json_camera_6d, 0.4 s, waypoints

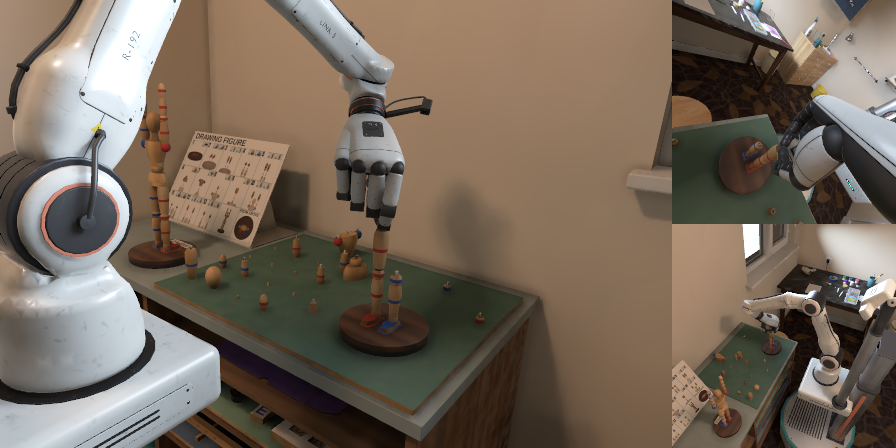R 73 10 801, -4 97 26, 4 26 -97, 0, tips 25 56 155, 26 75 157, 9 64 89, -14 61 80, -31 59 73. Base. Camera 435, 4 -96 -29
{"arm": {"position": [0.073, 0.010, 0.801], "rotation": [0.998, 0.024, 0.053, 0.045, 0.257, -0.965], "gripper": 0.000, "thumb": [0.025, 0.056, 0.155], "index": [0.026, 0.075, 0.157], "middle": [0.009, 0.064, 0.089], "ring": [-0.014, 0.061, 0.080], "little": [-0.031, 0.059, 0.073]}, "base": [0.000, 0.000, 0.000]}

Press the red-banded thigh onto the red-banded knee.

{"arm": {"position": [0.072, 0.012, 0.802], "rotation": [0.998, 0.024, 0.052, 0.044, 0.258, -0.965], "gripper": 0.000, "thumb": [0.026, 0.067, 0.149], "index": [0.028, 0.066, 0.152], "middle": [0.009, 0.064, 0.090], "ring": [-0.015, 0.061, 0.079], "little": [-0.030, 0.059, 0.073]}, "base": [0.000, 0.000, 0.000]}
